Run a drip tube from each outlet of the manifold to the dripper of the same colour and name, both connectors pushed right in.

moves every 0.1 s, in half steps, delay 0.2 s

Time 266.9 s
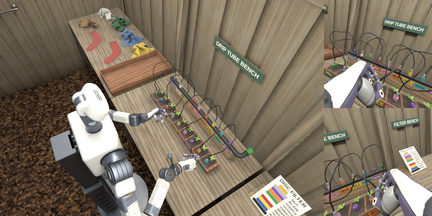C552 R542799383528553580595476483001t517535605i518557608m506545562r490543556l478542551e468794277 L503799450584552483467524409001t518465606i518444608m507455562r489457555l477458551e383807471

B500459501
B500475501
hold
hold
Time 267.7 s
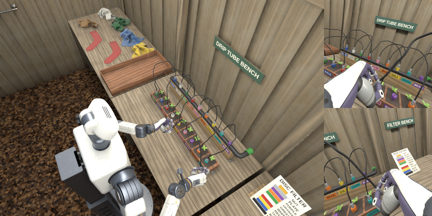C552 R553799365527553580596476483001t517535605i518557608m506545562r490543556l478542551e480794257 L514799433584552484468524408001t518465606i518444608m507455562r489457555l477458551e394807450

hold
hold
hold
hold
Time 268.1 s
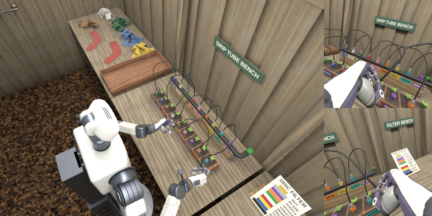C552 R553799365527553581596476483001t517535605i518557608m506545562r490543556l478542551e480794257 L514799432584553484467524409001t518465606i518444608m507455562r489457555l477458551e394807450

hold
hold
hold
hold
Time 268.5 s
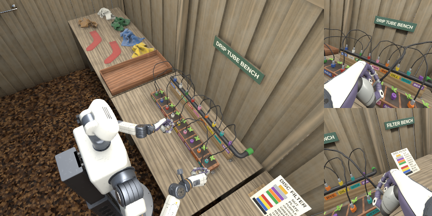C552 R553799365527553581596476483001t517535605i518557608m506545562r490543556l478542551e480794257 L514799432584553484467524409001t518465606i518444608m507455562r489457555l477458551e394807450

R509472508501506505500 L507504495497498498500
R520442514504510509500 L517508491494498494500
R530418520506514513500t501512494i503486490 L523510488492496493500
R533412523505518515500t502515492i504483488e582510558 L525510489492496493500
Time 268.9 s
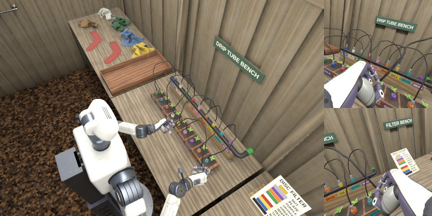C552 R554795366528552580596478480001t517535605i518557608m506545562r490543556l478542551e482794257 L515799431584551484468523408001t518465606i518444608m507455562r489457555l477458551e394807449

R535404527507518516500t501512494i503486490e592508576 L526512487491496492500
R538404526507518516500t501515492i503483488e593504588 L526512487491496492500
R546406529509516512500t502518490i504481486e590496593 L528514484489496491500
R556414532510512510500t503521488i505479484 L531514483489494491500
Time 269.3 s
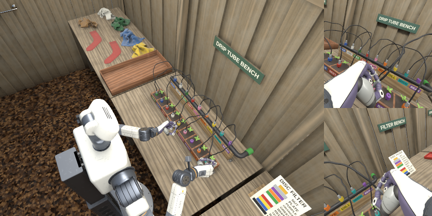C552 R561777370533552579594489468001t517535605i519557608m506546562r490543556l478542551e497796269 L520801429587546483472519406001t518465606i518444608m507455562r489457555l477458551e398810444

R566424533511508504500t504523485i505477481 L532514484489494491500
R574432536513506501500t503519489i504480485 L532514484490496490500
R581444539516504496500t502515492i504483488m500500498r500501498l500501499 L531514483490496490500e522510469
R586458542516502493500t502513494i503485490m500500499r500501499 L532516481489494491500e525508468
